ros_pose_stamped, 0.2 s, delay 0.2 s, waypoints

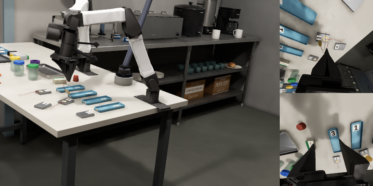R 270 -31 105, -3 -4 -100, 1 100 -4, 75. L 436 171 113, 15 -7 -99, 91 40 11, 0. Camera 1187 1462 527, -64 -71 -29, -76 64 10
right_pose: {position: {x: 0.2703, y: -0.0306, z: 0.1047}, orientation: {x: -0.004, y: -1.000, z: 0.019, w: 0.015}}
right_gripper: {position: 0.0750}
left_pose: {position: {x: 0.4364, y: 0.1710, z: 0.1133}, orientation: {x: 0.547, y: 0.833, z: 0.011, w: 0.084}}
left_gripper: {position: 0.0000}

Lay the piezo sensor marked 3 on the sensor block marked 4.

right_pose: {position: {x: 0.2702, y: -0.0305, z: 0.1047}, orientation: {x: -0.004, y: -1.000, z: 0.019, w: 0.015}}
left_pose: {position: {x: 0.5416, y: 0.1900, z: 0.1088}, orientation: {x: 0.547, y: 0.813, z: 0.124, w: 0.156}}
